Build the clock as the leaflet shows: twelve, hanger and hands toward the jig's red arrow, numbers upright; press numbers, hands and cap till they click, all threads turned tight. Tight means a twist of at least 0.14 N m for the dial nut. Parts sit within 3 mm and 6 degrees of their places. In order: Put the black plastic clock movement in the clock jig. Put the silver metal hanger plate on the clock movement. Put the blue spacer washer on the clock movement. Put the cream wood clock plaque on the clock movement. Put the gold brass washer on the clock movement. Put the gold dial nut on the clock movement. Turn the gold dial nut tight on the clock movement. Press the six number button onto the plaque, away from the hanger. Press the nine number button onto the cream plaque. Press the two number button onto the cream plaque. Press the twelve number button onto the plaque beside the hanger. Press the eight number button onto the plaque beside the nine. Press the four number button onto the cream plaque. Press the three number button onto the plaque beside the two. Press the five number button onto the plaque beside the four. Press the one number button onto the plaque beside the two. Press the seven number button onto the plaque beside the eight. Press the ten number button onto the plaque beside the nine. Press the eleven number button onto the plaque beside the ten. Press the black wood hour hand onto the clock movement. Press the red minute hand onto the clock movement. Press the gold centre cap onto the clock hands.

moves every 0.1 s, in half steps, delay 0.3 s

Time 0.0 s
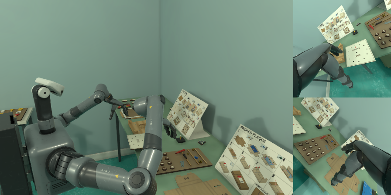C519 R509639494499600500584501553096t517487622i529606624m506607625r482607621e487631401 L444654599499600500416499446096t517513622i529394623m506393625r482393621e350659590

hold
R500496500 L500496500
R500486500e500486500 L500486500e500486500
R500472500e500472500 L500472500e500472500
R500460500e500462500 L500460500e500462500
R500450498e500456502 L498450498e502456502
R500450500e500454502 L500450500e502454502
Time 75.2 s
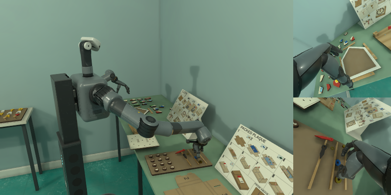C519 R569706555500600500508500600016t517523607i526569609m506544575r487540566e493627500 L435660743500600500409500459096t517513622i529394623m506393625r482393621e346641683

R500502502t500503500i500497500
Rt500508500i499492500
R498504502500498500500t500504500i500499500
R498506500t500502499i500498499m500500498r500500499
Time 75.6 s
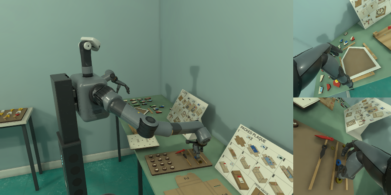C519 R569706555500600500509500600016t518524607i526568609m506544575r487540566e493627500 L435660743500600500409500459096t517513622i529394623m506393625r482393621e346641683

R500508500t499500500i500496500m500501500r500500501
R500508500t500501500i500495500
R500508500t500503501i500496501m500500501r500500501
R500508500t500504500i500497500
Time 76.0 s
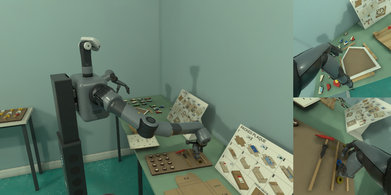C519 R569707555500600500508500600009t517528607i526564608m506544574r487540566e493628501 L435660743500600500409500459096t517513622i529394623m506393625r482393621e346641683

R500508500
R500508500
R500508500t500499500i500499500
R500506500t501501499i500497499m500500498r500500498
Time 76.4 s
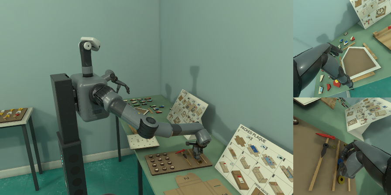C519 R569709555500600500508500600003t517532608i525559609m506544575r487540567e493629502 L435660743500600500409500459096t517513622i529394623m506393625r482393621e346641683

Rt500502500i500500501m500500499r500500499
Rt500501500i500499500
Rt500503499i500498499m500500497r500500497
hold
Rt500501500i500499500m500500497r500500497
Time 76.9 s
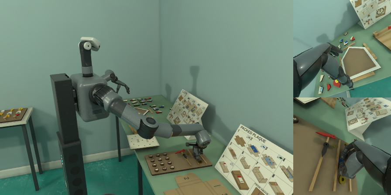C519 R569710555500600500508500600000t517534607i525557609m506544574r487540566e493630502 L435660743500600500409500459096t517513622i529394623m506393625r482393621e346641683

R501500504i500501501m500500497r500500497
R501500508t500499501i500502501m500500498r500501498
R500502512m500500499r500501500
R500502516m500500501
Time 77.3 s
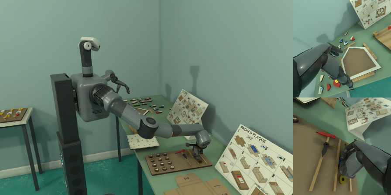C519 R569710555500600500508500600000t518535606i525555608m506544570r487540562e493630502 L435660743500600500409500459096t517513622i529394623m506393625r482393621e346641683

R501502522i500501500m500500502r500500502
R501502522m500500503r500499502
R501502520t500499501
R500502516r500500502
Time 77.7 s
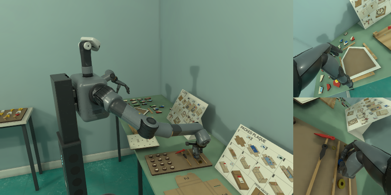C519 R569710559500600500508500600000t518535607i525557608m506544570r487541562e494630504 L435660743500600500409500459096t517513622i529394623m506393625r482393621e346641683

R501500508m500500501
R502498500i500501501m500500503r500500503
R501494496
hold
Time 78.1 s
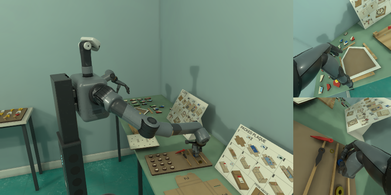C519 R569710562500600500508500600000t518534607i525557608m506544572r487541565e495631505 L435660743500600500409500459096t517513622i529394623m506393625r482393621e346641683

hold
R500496498500494500500i500501500
R500492498500490500500t500494500i501507500
R500492498500492500500t500489501i501512500
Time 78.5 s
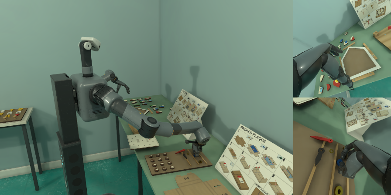C519 R569709562500600500508500600001t517534608i525558609m506544575r487540567e494630505 L435660743500600500409500459096t517513622i529394623m506393625r482393621e346641683

R500494498t500488501i501511500
R501494496
Rt500497500
R500498498t500499499
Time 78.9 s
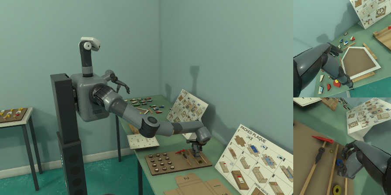C519 R569708561500600500503500600015t517525608i526569609m506544575r487540567e495630505 L435660743500600500409500459096t517513622i529394623m506393625r482393621e346641683

Rt500500499
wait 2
R498508502
R498518502
R498520500
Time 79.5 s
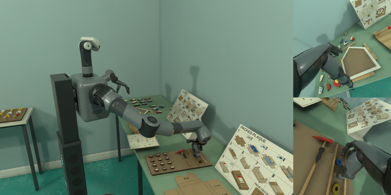C519 R569707561500600500503500600019t517522608i526571609m506544575r487540567e495630505 L435660743500600500409500459096t517513622i529394623m506393625r482393621e346641683

R500514500
R500508500
hold
hold
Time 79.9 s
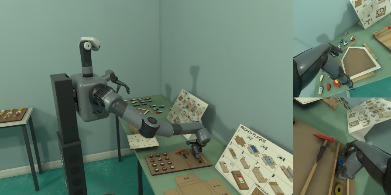C519 R569711561500600500503500600019t517522608i526571609m506544575r487540567e495631507 L435660743500600500409500459096t517513622i529394623m506393625r482393621e346641683

hold
Rt500505500i500495500
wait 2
Ri500496500
Ri500496500
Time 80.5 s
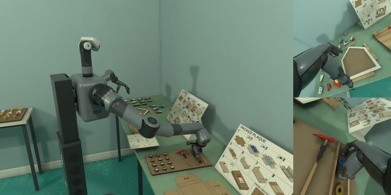C519 R569711561500600500503500600016t517524608i526568609m506544575r487540567e495631507 L435660743500600500409500459096t517513622i529394623m506393625r482393621e346641683

Rt500502500i500496500
Rt500503500i500496500
Rt500499500i500500501
Rt500501499i500498499m500500499r500500499
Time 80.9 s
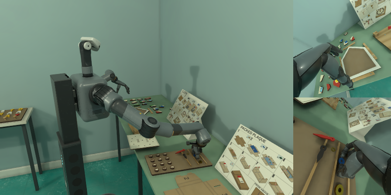C519 R569711561500600500503500600010t518527607i525563608m506544575r487540567e495631507 L435660743500600500409500459096t517513622i529394623m506393625r482393621e346641683

Rt500503499i500497498m500500497r500500497
hold
Ri500497499m500500497r500500497
Rm500500497r500500497
Rm500500497r500500497
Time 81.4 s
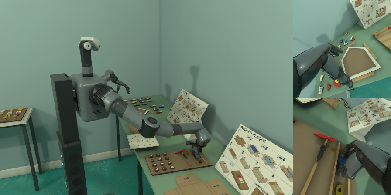C519 R569711561500600500503500600009t517528607i525562608m506544573r487540565e495631507 L435660743500600500409500459096t517513622i529394623m506393625r482393621e346641683

Rm500500497r500500497
Rm500500497r500500497
hold
Rm500500497r500501498
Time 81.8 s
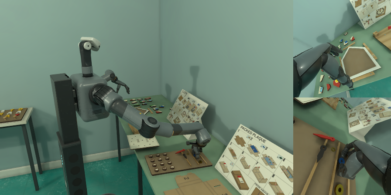C519 R569711561500600500503500600009t517528607i525563609m506544569r487540561e495631507 L435660743500600500409500459096t517513622i529394623m506393625r482393621e346641683

hold
hold
R500500500
R500496500
R500486500r500501500
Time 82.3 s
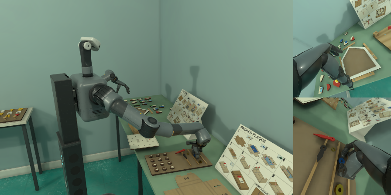C519 R569711561500600500503500600009t517528607i525563609m506544565r487541558e495631507 L435660743500600500409500459096t517513622i529394623m506393625r482393621e346641683

R500472500
R498450502t501502499m500500501
R497422505
R483416523500496500500
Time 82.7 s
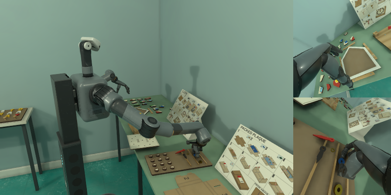C519 R569708561500600500503500600008t517528607i525562609m506544565r487542558e495630505 L435660743500600500409500459096t517513622i529394623m506393625r482393621e346641683

R459432552500488500500t501503499i500496499e499468476
R440458579502482500500m500500499e501482490
R432482592502482500500e505500505
R429496597500482502500i500496498e506510515
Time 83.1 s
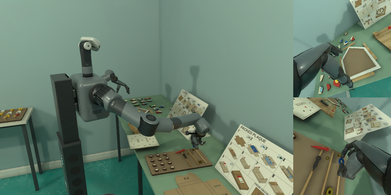C519 R565692566500600500499500600008t517528608i525562609m506544566r487542558e494623499 L435660743500600500409500459096t517513622i529394623m506393625r482393621e346641683

R427500597500480502500e509514523
R427500597500480500500
R427500597500480500500
R427500597502480500500
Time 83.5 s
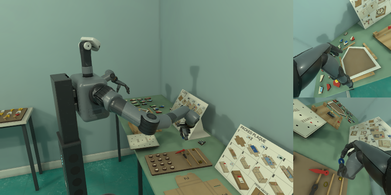C519 R549690587500600500484500599008t517528608i525562609m506544565r487542558e495624501 L435660743500600500409500459096t517513622i529394623m506393625r482393621e346641683

R427500597502480500500
R427500597500480500500
R427498597500480500500
R427498597502480500500e513514567
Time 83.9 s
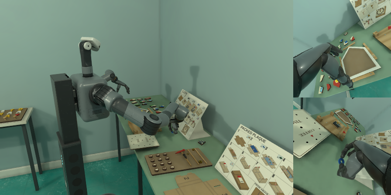C519 R533690608500600500470500595008t517528608i525562609m506544565r487542558e498629511 L435660743500600500409500459096t517513622i529394623m506393625r482393621e346641683

R425500597502480502500
R427500597500482500500
R425500597500482500500
R427498597502480500500
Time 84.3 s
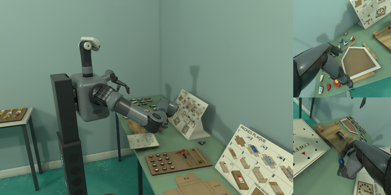C519 R517690630500600500455500589008t517528608i525562609m506544565r487542558e501633526 L435660743500600500409500459096t517513622i529394623m506393625r482393621e346641683

R427498597502480500500
R427498597500480500500
R428500593500482500500
R435502582502484500500
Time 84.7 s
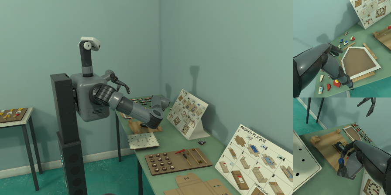C519 R501690651500600500443500582008t517528608i525562609m506544565r487542558e500636546 L435660743500600500409500459096t517513622i529394623m506393625r482393621e346641683

R449506568502486500500
R466514545502490500500
R483522521
R497520505
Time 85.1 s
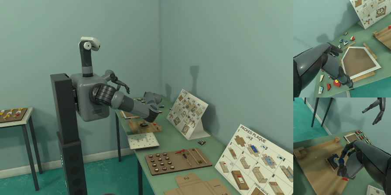C519 R487691669500600500432500574008t517528608i525562609m506544565r487542558e495635565 L435660743500600500409500459096t517513622i529394623m506393625r482393621e346641683

R500512498
hold
R500500500
hold
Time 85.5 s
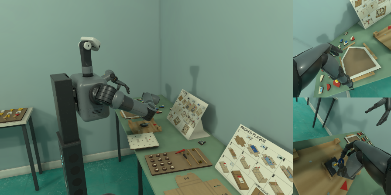C519 R485694672500600501431499573008t517528608i525562609m506544565r487542558e493636569 L435660743500600500409500459096t517513622i529394623m506393625r482393621e346641683

R500502500
R500506500
R498510498498500500500
R498512498
R500512498
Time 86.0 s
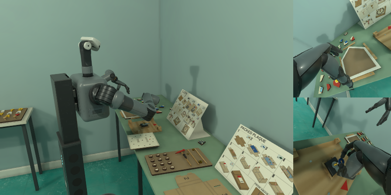C519 R485695672500600501431499573008t517528608i525562609m506544565r487542558e493636569 L435660743500600500409500459096t517513622i529394623m506393625r482393621e346641683

R500510500
R500510500
R500512498
R500512498
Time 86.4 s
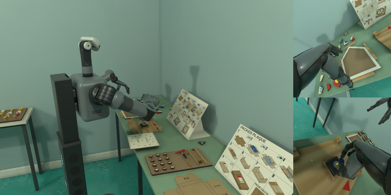C519 R485698672500600500431500573008t517528608i525562609m506544565r487542558e492637569 L435660743500600500409500459096t517513622i529394623m506393625r482393621e346641683

R500510500e502498502
R500510500
R500510500500500498500
R500512500
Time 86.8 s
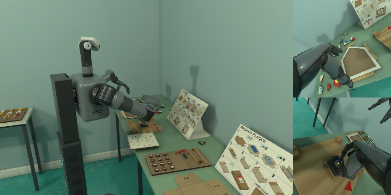C519 R485700672500600500431500573008t517528608i525562609m506544565r487542558e492637569 L435660743500600500409500459096t517513622i529394623m506393625r482393621e346641683

R500512500
R500512500
R500512500
R500510500
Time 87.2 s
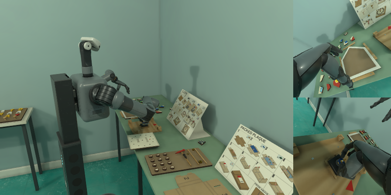C519 R485703672500600500431501573008t517528608i525562609m506544565r487542558e491638570 L435660743500600500409500459096t517513622i529394623m506393625r482393621e346641683

R500510500
R500510500
R500508500
R500500500
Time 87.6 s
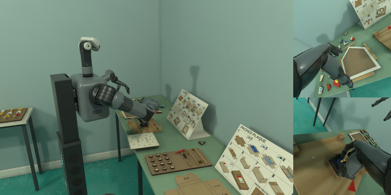C519 R485705672500600500431500573008t517528608i525562609m506544565r487542558e490638570 L435660743500600500409500459096t517513622i529394623m506393625r482393621e346641683

hold
hold
hold
hold
hold
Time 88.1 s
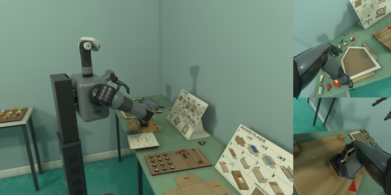C519 R485705672501600500431501573008t517528608i525562609m506544565r487542558e490639571 L435660743500600500409500459096t517513622i529394623m506393625r482393621e346641683

Ri500497499
Rt500501500i500499500
Rt500499500i500501500
Rt500498500i500502500
Rt500497500i500503500
Rt500494501i501507500m500500503r500499503
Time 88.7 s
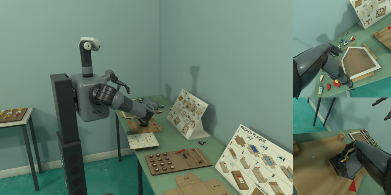C519 R485705672501600500431501573009t517528608i525562609m506544565r487542558e490639571 L435660743500600500409500459096t517513622i529394623m506393625r482393621e346641683

Rt500495500i501508500m500500506r500499505
Rm500500506r500498506
Rm500500506r500499505
Rm500500504
Rr500500502
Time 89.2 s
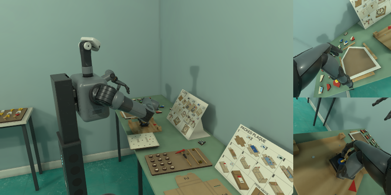C519 R485706672500600500431501573018t517522608i526570609m506544569r487541562e490639571 L435660743500600500409500459096t517513622i529394623m506393625r482393621e346641683

hold
Rm500500501
hold
R500498500
R500494500
